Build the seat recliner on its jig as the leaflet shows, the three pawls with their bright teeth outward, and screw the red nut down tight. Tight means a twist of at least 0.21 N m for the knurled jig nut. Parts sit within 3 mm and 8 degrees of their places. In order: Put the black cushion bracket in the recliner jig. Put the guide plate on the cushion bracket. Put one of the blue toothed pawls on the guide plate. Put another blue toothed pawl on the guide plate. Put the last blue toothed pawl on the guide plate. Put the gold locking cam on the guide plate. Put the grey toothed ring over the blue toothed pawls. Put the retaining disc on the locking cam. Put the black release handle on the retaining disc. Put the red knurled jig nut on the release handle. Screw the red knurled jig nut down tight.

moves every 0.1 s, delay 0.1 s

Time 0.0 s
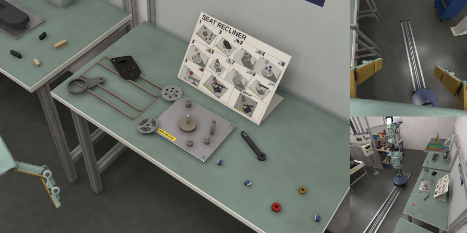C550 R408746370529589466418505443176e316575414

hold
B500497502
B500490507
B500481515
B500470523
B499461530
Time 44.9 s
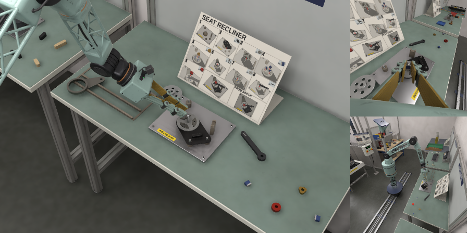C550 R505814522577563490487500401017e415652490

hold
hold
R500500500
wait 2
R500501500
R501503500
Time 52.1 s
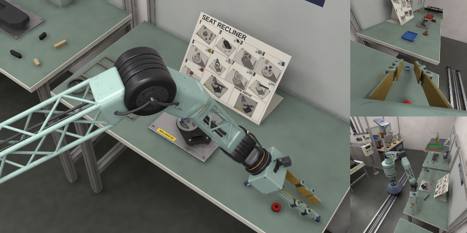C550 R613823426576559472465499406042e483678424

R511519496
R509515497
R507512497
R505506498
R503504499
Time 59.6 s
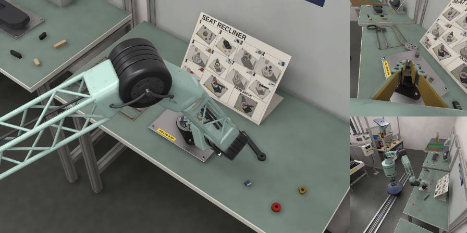C550 R516819513469559574592500539017e480672426

R500505500
R500505500
R500505500
R501505500
R500505500
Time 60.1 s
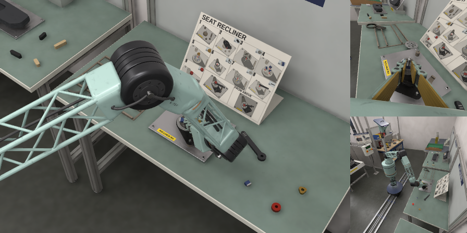C550 R516822513469559574592500539017e481674426

hold
hold
R500500500
hold
R500500500500500500510
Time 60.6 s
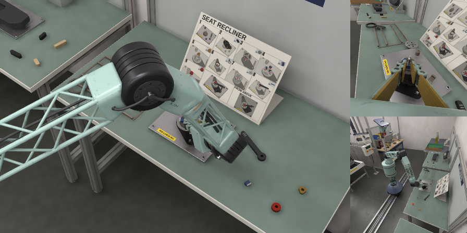C550 R516823513469559574592500539017e481675426

hold
hold
hold
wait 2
R500494500
R500487500
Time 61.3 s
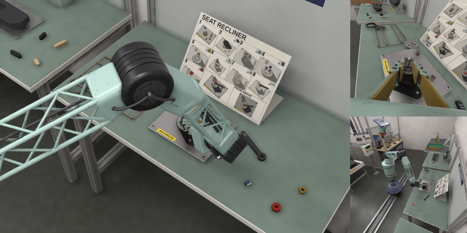C550 R516823513469559575592500539027e481675426

R501478499500498498500
R501474498499494496515
R503476497499487490500
R504483494498481484500
R508491491497476480500
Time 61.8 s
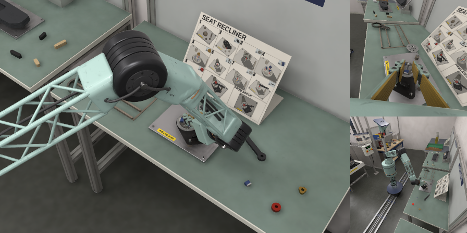C550 R516812512467563570586490550033e478666425

R510495488497472479500
R513498486496470478500
R514499485495470478500
R515498483495470479500
R517500481494469479500
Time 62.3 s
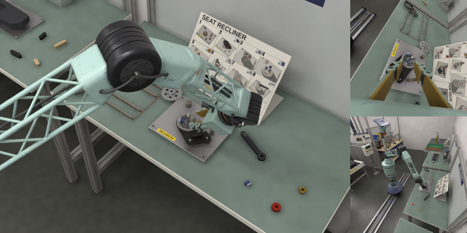C550 R522809505464579549543467584042e474662428

R519502479493469480500
R519501478492469481500
R521503477491468482500
R521504476490467483500
R522504475488466485500
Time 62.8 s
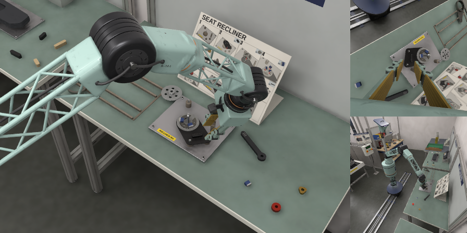C550 R533810494473594522479472594042e471660433

R523504475487466486500
R523506476487466487500
R522506475486466489500
R522506475485466490500
R522506477484466492500
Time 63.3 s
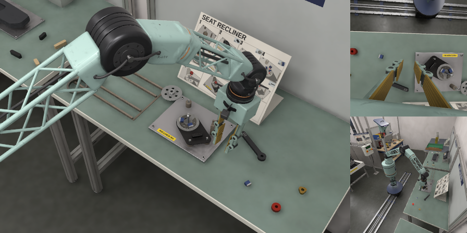C550 R544812481489599492425497566042e469661440

R520506478483466493500
R520507479482467494500
R518508480481467496500
R517508481480466498500
R515509483480467499500
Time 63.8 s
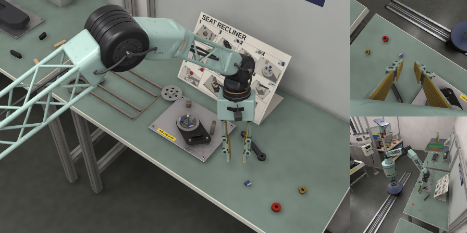C550 R555815469510593465401514509042e466666448

R513508486480467500500
R511508489480469501500
R509508491481472502500
R506506495485479502500
R503503497490486501500
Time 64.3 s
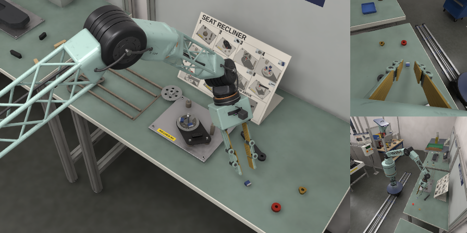C550 R561819463530580448412503454042e464672456

R501502498495493500500
R500501499498497499500
hold
hold
hold
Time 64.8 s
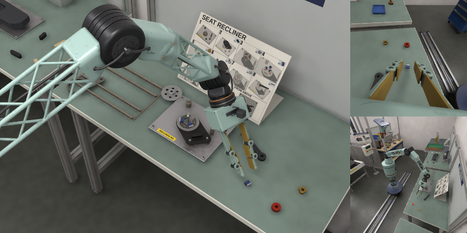C550 R561819462535577446416500445042e463673458

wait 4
R501503499
R502507498
R504513495
R505517493
R505520492
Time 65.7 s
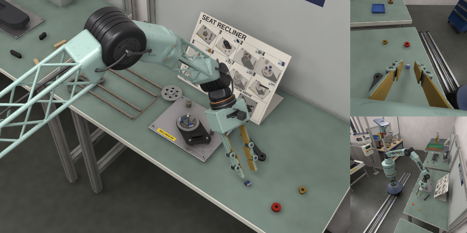C550 R562822461535577446416500445042e464675458

R505519492
R504515493
R504511495
R502507497
R501504498
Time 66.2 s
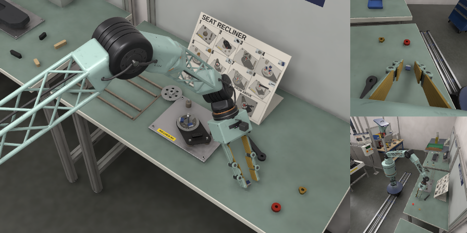C550 R565831458535576446416500445042e467682457

R500502499500499500500
hold
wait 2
R500500500500500500466
hold
hold
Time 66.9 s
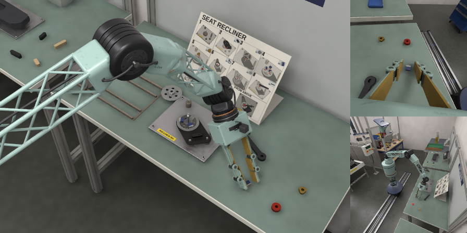C550 R565832457536576446417500445042e468682457

hold
hold
hold
hold
hold
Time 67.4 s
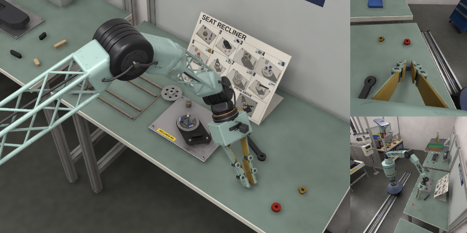C550 R565832457536576446417500445017e468682457

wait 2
R500496500
R500491501501501500500
R499485502504505500500
R498482502509510500500
R496483504515518499500
R494485507520524499500
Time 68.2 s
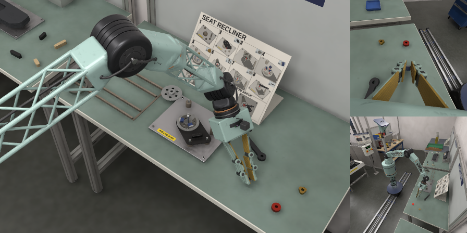C550 R564827458533579448413504450017e467677455

R493486510523527500500
R491487511524529502500
R490487513524530502500
R490488515524530503500
R489488516524530504500
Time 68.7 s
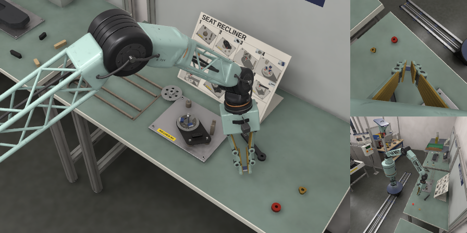C550 R560820463515594469401516500017e469665443

R488489517524530505500
R487489518523531506500
R486489519522532508500
R486490521521532508500
R485490521520532509500
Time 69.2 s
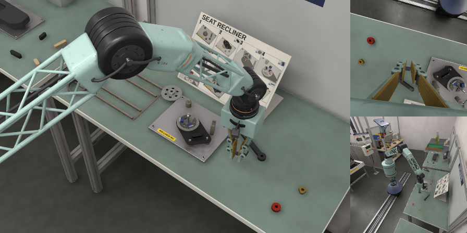C550 R554814472501600502417500556017e470655431

R484491522519532510500
R484491522519531511500
R484492523518532512500
R483492524516532513500
R483492524515532514500
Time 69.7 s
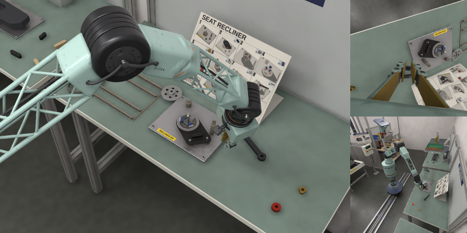C550 R545809484496594534464467587017e469648423

R483493524514532514500
R484495524513532514500
R483495525512532515500
R483495525512532515500
R483496525511532515500
